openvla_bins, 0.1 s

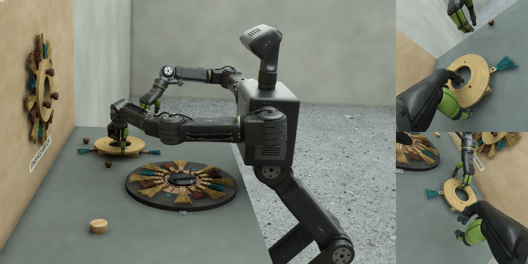R -208 -57 2195, -6 95 30, -66 19 -73, 20, tips 14 29 124, 23 64 125, 6 64 125, -10 40 66, -21 39 59. L -306 58 1992, -7 93 37, 25 37 -89, 68, tips 14 -5 124, 24 -88 125, 6 -88 125, -10 -41 66, -21 -39 59. Base. Camera 1580, 6 -95 -31

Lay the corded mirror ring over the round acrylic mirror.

128 128 128 128 128 128 53 128 128 128 128 128 128 128 128 128 128 128 128 128 128 128 128 131 129 128 128 128 182 128 128 128 128 128 128 128 128 128 128 128 128 128 128 128 128 128 128
